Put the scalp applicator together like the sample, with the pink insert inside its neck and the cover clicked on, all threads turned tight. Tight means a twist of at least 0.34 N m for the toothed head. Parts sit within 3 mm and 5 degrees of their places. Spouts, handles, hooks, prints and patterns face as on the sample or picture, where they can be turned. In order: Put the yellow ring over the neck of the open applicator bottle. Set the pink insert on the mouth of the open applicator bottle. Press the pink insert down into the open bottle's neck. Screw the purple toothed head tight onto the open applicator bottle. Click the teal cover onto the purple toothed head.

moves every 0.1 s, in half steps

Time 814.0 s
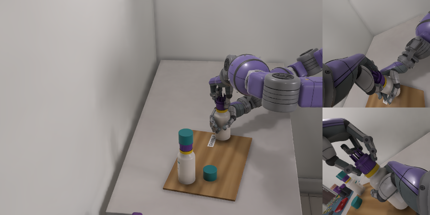C530 R542743628472524407404500529012t516530622i521563623m504551623r488558619e641719705 L545723637498600500536501407031t517476624i524430625m506430625r490459557e573663543

R498502502 L498498500499536496500
R500502502500496500500 L500498500497528496500e497526505
R500502502502496500500t500527491m500496499 L502498500498526498500i498519494r500499499
R500504502502496500500 L500500498498526498500e496534509
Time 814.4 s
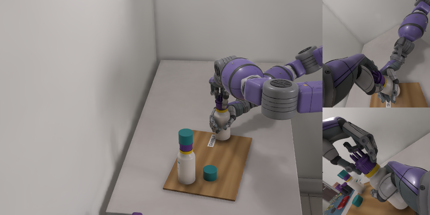C530 R542743628474524406404500526012t516530622i521563623m504551623r488558619e640717705 L544723637499600502513502401031t516476624i524430625m506430625r490458556e572668543

R500502502502496500500 L500500498496526499500
R500504502502496500500 L500500500496526499500e497532515
L500498500498528498500
R500504502502494500500 L500500498496550499500
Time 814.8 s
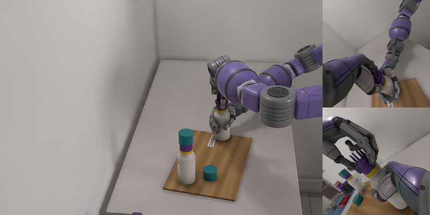C530 R542743628477524406403500524012t516530622i521563623m504552624r488558619e639716706 L544723637500600502493502400031t516477624i524431625m506430625r490457556e571675546

R500502502502488500500m501494497r500496498 L500500498494582501500
R501502504502486500500 L500500500496596503500
R501504504502486500500 L500500500498594500500
R502504502502490500500 L502498498496564501500
